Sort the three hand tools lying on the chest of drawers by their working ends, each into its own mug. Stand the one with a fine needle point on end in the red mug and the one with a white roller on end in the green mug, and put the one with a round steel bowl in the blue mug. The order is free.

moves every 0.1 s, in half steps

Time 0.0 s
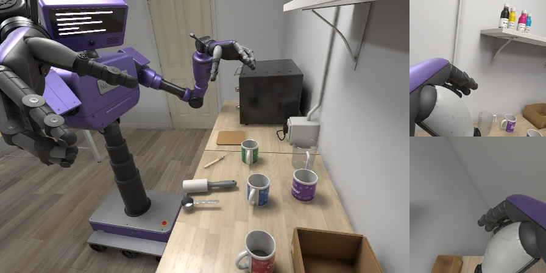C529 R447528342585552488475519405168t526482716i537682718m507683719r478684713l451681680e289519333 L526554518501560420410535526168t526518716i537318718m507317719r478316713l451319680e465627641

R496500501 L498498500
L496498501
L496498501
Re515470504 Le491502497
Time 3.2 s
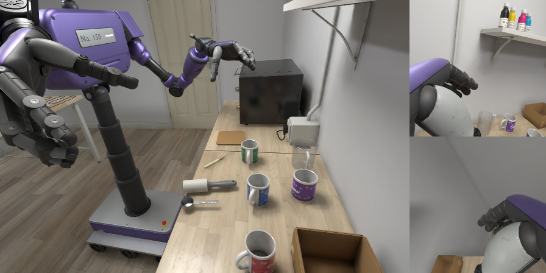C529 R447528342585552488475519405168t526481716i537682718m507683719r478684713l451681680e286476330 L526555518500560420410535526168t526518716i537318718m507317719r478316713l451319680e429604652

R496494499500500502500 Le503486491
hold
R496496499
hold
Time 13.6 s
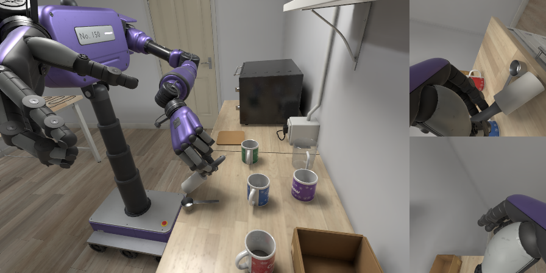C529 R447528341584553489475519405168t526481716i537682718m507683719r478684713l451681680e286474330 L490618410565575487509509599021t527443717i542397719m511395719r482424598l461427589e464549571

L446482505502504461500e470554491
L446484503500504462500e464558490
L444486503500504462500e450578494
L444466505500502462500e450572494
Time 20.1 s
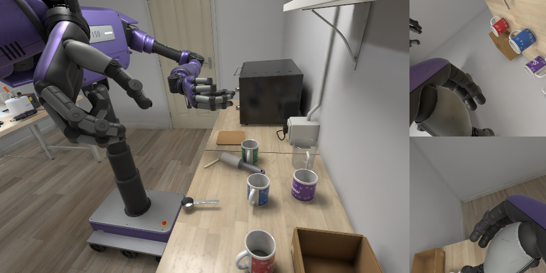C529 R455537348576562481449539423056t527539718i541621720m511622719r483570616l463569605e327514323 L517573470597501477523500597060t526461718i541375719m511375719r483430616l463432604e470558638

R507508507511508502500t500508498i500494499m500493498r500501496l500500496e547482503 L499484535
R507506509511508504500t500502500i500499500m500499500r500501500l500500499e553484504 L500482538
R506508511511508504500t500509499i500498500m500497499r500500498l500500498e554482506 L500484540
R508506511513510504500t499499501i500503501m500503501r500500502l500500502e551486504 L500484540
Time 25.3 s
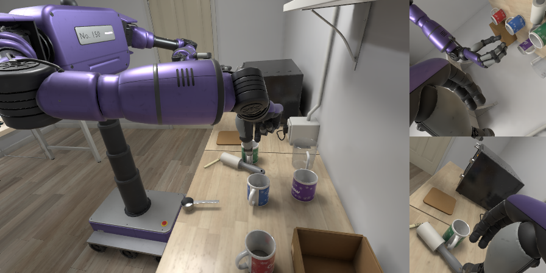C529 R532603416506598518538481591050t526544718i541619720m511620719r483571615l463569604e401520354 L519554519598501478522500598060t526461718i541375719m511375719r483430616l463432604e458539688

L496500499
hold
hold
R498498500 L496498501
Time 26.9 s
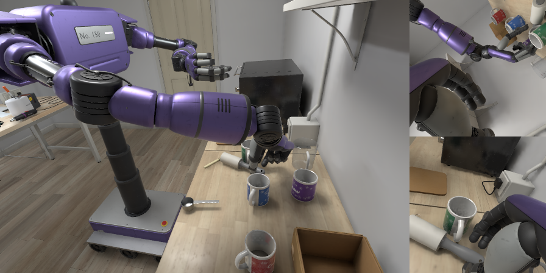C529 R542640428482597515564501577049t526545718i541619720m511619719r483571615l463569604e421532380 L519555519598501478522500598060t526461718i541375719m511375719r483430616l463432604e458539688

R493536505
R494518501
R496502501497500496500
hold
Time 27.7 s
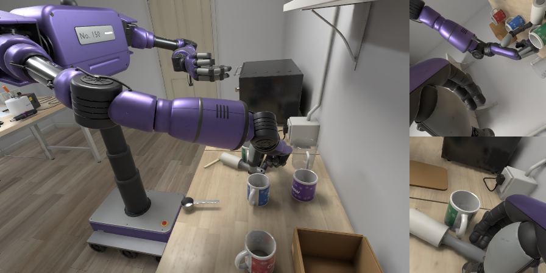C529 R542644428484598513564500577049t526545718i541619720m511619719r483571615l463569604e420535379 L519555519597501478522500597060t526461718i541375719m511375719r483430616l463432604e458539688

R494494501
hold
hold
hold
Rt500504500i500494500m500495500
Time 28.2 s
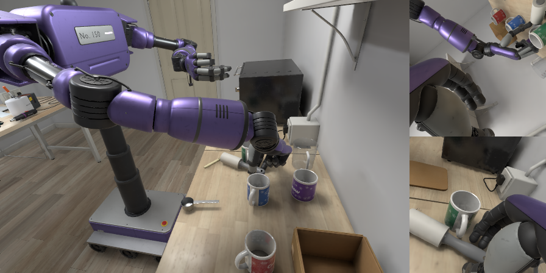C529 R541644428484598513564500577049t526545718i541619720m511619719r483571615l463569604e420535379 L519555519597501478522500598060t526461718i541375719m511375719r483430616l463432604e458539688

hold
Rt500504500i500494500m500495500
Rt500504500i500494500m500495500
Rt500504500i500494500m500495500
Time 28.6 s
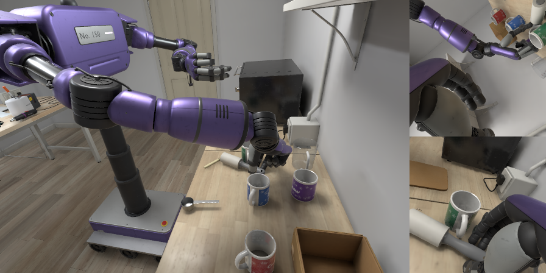C529 R541644428484598513564500577037t527550718i541612720m511613719r483571615l463569604e420535379 L519555519598501478522500598060t526461718i541375719m511375719r483430616l463432604e458539688

Rt500504500i500494499m500495500
Rt500504500i500494499m500495500
Rt500504500i500494500m500495500
Rt500499500i500501500m500495500
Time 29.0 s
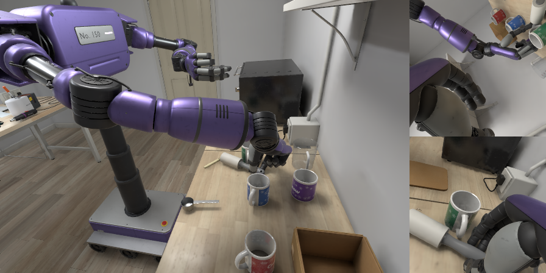C529 R541644428484598513564500577026t527553718i541605720m511606719r483571615l463569604e420535379 L519555519598501478522500598060t526461718i541375719m511375719r483430616l463432604e458539688

Rm500495500
Rm500495500
Rm500495500
Rt500509498i500497499m500498498r500500499l500500499
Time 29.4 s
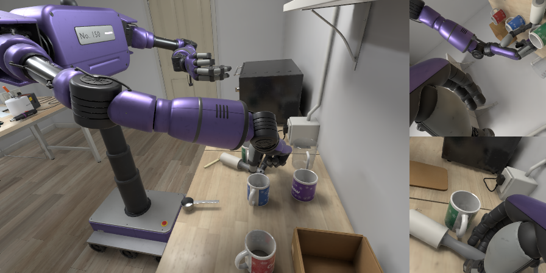C529 R541644428484598513564500577027t527551718i541607719m511601720r483571615l463569604e420535379 L519555519598501478522500598060t526461718i541375719m511375719r483430616l463432604e458539688

Rt501519496i499492498m500496497r500500495l500500496
Rt502527493i498489497m500491495l501501495
Ri498490497m500489495r500500495l501501496
Ri498489497m499487495r499500495l501501496
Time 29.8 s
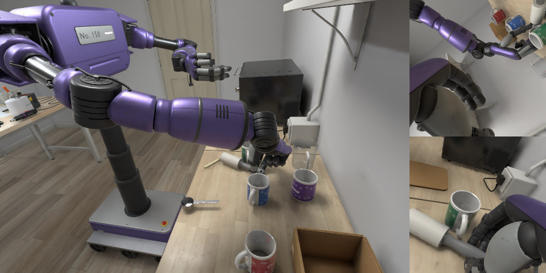C529 R541644428484598513564500577021t527556717i541605719m511602719r483571611l463569600e420535379 L519555519598501478522500598060t526461718i541375719m511375719r483430616l463432604e458539688

Ri499489497r499501495l501501496
Rt502524493m499488495r500501495l501501496
Rr500501495l500501496
hold
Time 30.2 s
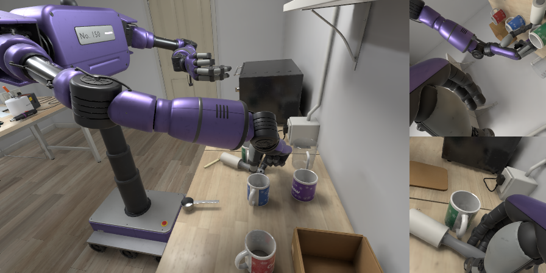C529 R541644428484598514564500577021t527555718i541604719m511601719r483571604l463571594e420535379 L519555519598501478522500598060t526461718i541375719m511375719r483430616l463432604e458539688

Rr499501495l500501496
hold
Rr500502497l500501497
hold
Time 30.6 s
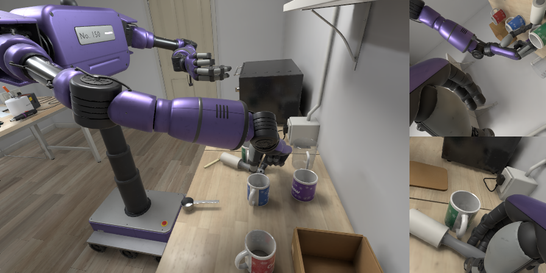C529 R541644428484598514564500577021t527555718i541604719m511601719r483572599l462572590e420535379 L519555519598501478522500598060t526461718i541375719m511375719r483430616l463432604e458539688

Rr500503499l500501499
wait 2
R484496486
R474494474500500498500
R472484476500498488500
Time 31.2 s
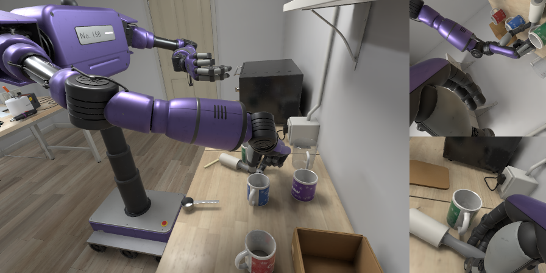C529 R539644426484598513564500577021t527555718i541604719m511601719r483575598l461573589e417534375 L519555519597501478522500597060t526461718i541375719m511375719r483430616l463432604e458539688

R478470489499494480500
R480458501498492472500
R483450505499490466500
R480448503498488464500
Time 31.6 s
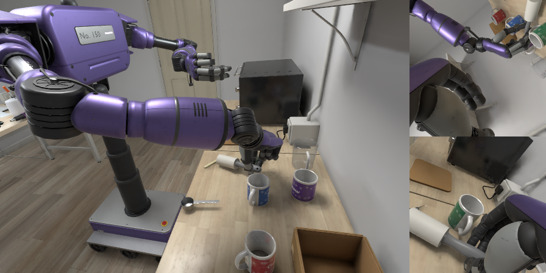C529 R536636426504599510559489580021t527555718i541604719m511601719r483575598l461573589e404530359 L519555519597501478522500597060t526461718i541375719m511375719r483430616l463432604e458539688

R478450503498488464500
R479452507499486466500
R478456514499486466500
R478458514499486466500
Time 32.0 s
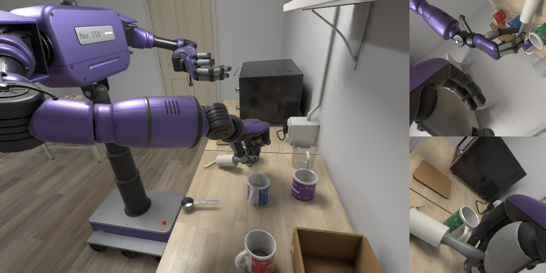C529 R534627427528596509549478584021t527555718i541604719m511601719r483575598l461573589e390529347 L519555519597501478522500597060t526461718i541375719m511375719r483430616l463432604e458539688

R474462512497486468500
R472462513497484468500
R468466517497484466500
R466470517495484466500
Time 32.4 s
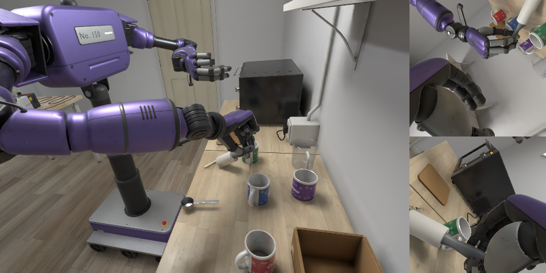C529 R530617431554584510531470590020t527555718i541604719m511601719r483575598l461573589e377533340 L519555519597501478522500597060t526461718i541375719m511375719r483430616l463432604e458539688

R464472518495484466500
R464474518495484466500
R460480518493484469500m499491497r499501499
R459476521491484467500
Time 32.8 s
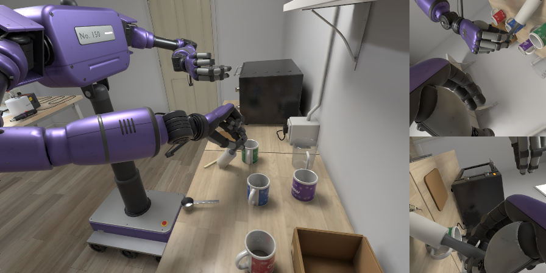C529 R523610435572568512513469594019t526556717i542604719m511600718r483575598l461573589e364542337 L519555519597501478522500597060t526461718i541375719m511375719r483430616l463432604e457539688

R457468523491484467500
R456446527489482469500
R456426527487482470500i498489496
R458416529487482470500
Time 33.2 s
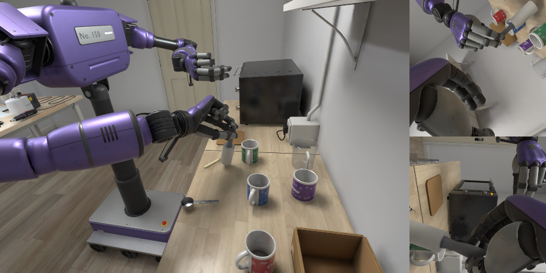C529 R515598440585550516495477597017t525558717i542604719m510599719r482575598l461573589e353548335 L519555518597501478522500597060t526461718i541375719m511375719r483430616l463432604e458539688

R458420529487482470500
R472426529487482468500
R493436532485482470500t505522493m500491495
R534450537486482474500
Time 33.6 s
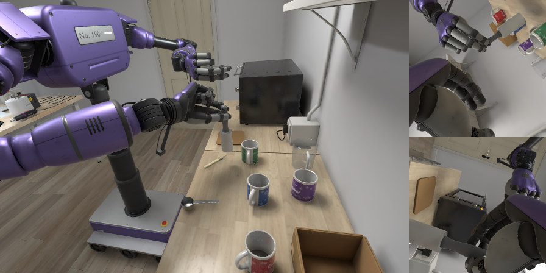C529 R509581447592531523479491597017t525558717i542604719m510599719r482575598l461573589e348549335 L519554519597501478522500597060t526461718i541375719m511375719r483430616l463432604e458539688

R571462539488484478500
R593480536491490483500
R595494525494496491500
R584498517
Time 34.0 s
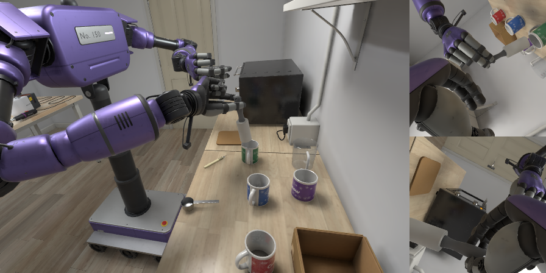C529 R528576454593521529470502595017t526558717i542604719m511599718r482575598l461573589e364557344 L519555519598501478522500598060t526461718i541375719m511375719r483430616l463432604e458539688

R565500512
R535500507
R511500502
R496498499500502498500t505521493i497487496m499492496
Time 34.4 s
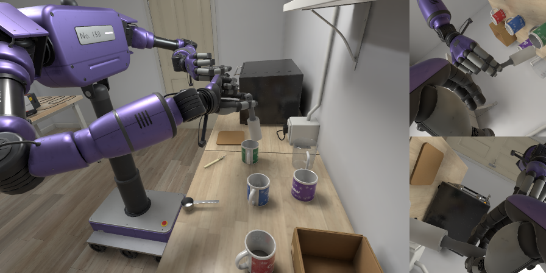C529 R537577456593522529470502595017t526558717i542604719m511599718r482575598l461573589e373559349 L519555519598501478522500598060t526461718i541375719m511375719r483430616l463432604e458539688

hold
hold
R500496502499502506500
R500496500500502514500
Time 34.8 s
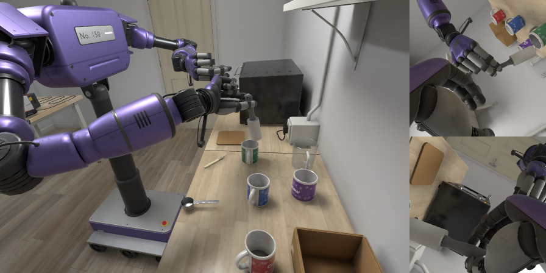C529 R537577456593523529470502595017t526558717i541605719m510599718r482575598l461573589e373558348 L519555519598501478522500598060t526461718i541375719m511375719r483430616l463432604e458539688

R500492498499502520500
R500500498498502525500
R502526500499502518500
R500562500500500510500
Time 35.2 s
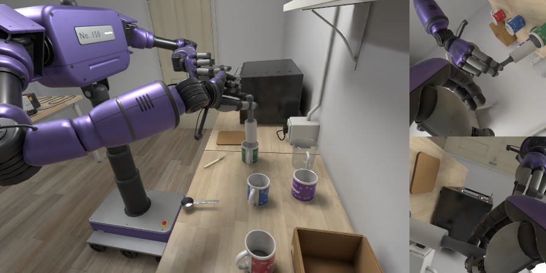C529 R538578455590535527472498596017t526558717i541605719m510599718r482575598l461573589e378549346 L519554519598501478522500598060t526461718i541375719m511375719r483430616l463432604e458539688

R496584501
R496582499
R496572499
R496558503
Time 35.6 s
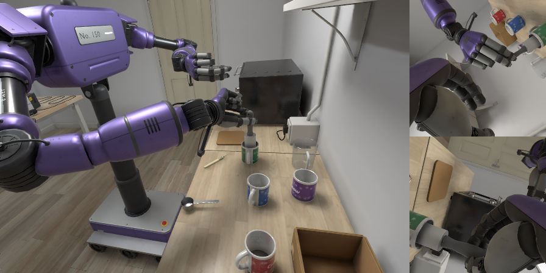C529 R538597455589537528471497596017t526558717i541605719m510599718r482575598l461573589e376559351 L519555519598501478522500598060t526461718i541375719m511375719r483430616l463432604e458539688

R496544503
R498530500
R498512498
hold
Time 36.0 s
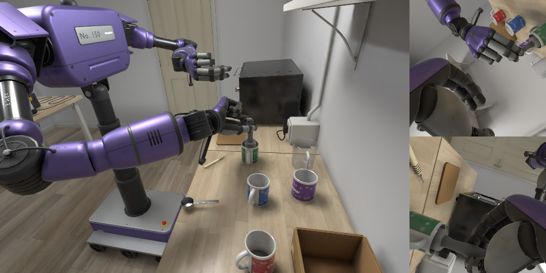C529 R538604455589537527472497596017t526558717i541605719m510599718r482575598l461573589e375563353 L519555519597501478522500598060t526461718i541375719m511375719r483430616l463432604e458539688

hold
hold
Rt504516496i498489497m500495498
Rt501505499i499496499m500498499
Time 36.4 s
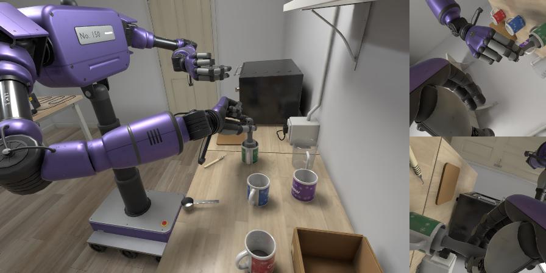C529 R538604455589537527472497596018t526558717i541605719m510599718r482575598l461573589e375563353 L519555519598501478522500598060t526461718i541375719m511375719r483430616l463432604e458539688

Rt500499500i500501500m500501500l500500501
Rt500498500i500502500m500502500l500500501
Rt500497500i500503500m500503500l501500500
Rt500497500i500504500m500504500l501500500
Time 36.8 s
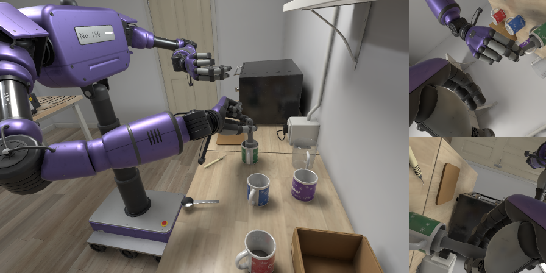C529 R537604455589537527472497596023t526555717i541607719m510601718r482575598l460573589e375563353 L519555519598501478522500598060t526461718i541375719m511375719r483430616l463432604e458539688

Rt500491500i500510500m500515500r501496505l502497506
Rt500493500i500508500r500496511l501499506
R498498500r500498508l501498506
Rm501503501r500499504l502496506
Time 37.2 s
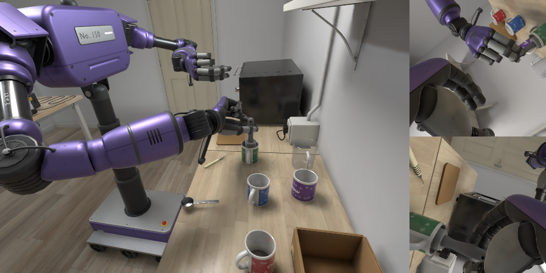C529 R537604455589537527472497596042t526547717i541616719m510616718r482571607l461571595e375563353 L519555519598501478522500598060t526461718i541375719m511375719r483430616l463432604e458539688

Rr500500504l502496506
Rl501499507
Rr500500504l501500503
Rr500500504l500501503
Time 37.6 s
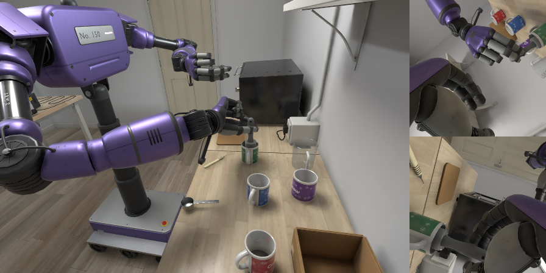C529 R538604455589537527472497596044t526547717i541616719m511617719r483571611l463568603e375563353 L519555519598501478522500598060t526461718i541375719m511375719r483430616l463432604e458539688

hold
R494496499t500495500i500505500m500505500r500499503
R479490495t500489500i500512500m500511500
R458484488
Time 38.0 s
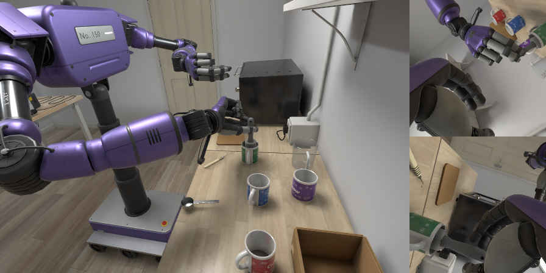C529 R536604455589537527472497596054t526542717i541622719m511622719r483570615l462569604e374562352 L519555519598501478522500598060t526461718i541375719m511375719r483430616l463432604e458539688

R436476480
R423472474500498502500
R415476463501500506500
R413486451502502510500
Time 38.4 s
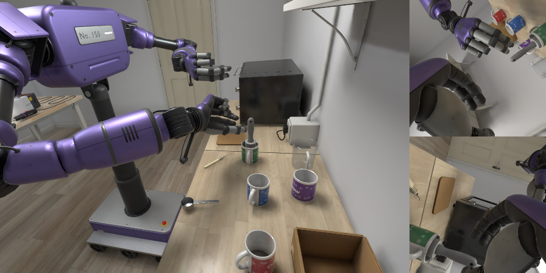C529 R523599451589538526473497596066t526536717i541628719m511628719r483570615l462569604e361556342 L519554519597500478522500597060t526461718i541375719m511375719r483430616l463432604e457539688

R417504436500504514500
R424520427501506520500
R429528424500508524500
R433528424500510524500
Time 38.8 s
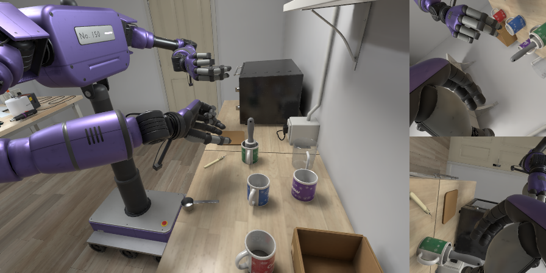C529 R504603435584550521480493598066t526536717i541628719m511628719r483570615l462569604e345545333 L519555519597501478522500597060t526461718i541375719m511375719r483430616l463432604e457539688

R433526424498510525500
R431524424498510527500
R431522422496510529500
R431522422495510531500
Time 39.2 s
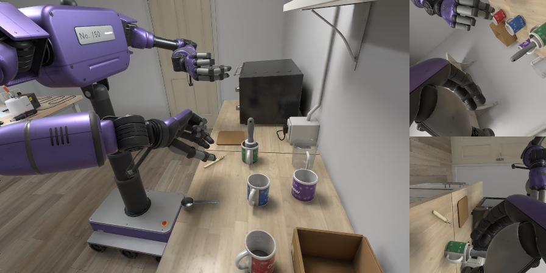C529 R489609418575565514489492599066t526536717i541628719m511628719r483570615l462569604e333534327 L519555519597500478522500597060t526461718i541375719m511375719r483430616l463432604e457539688

R431520422493510533500
R431522422493512535500
R433524422492512536500
R436532427492510538500
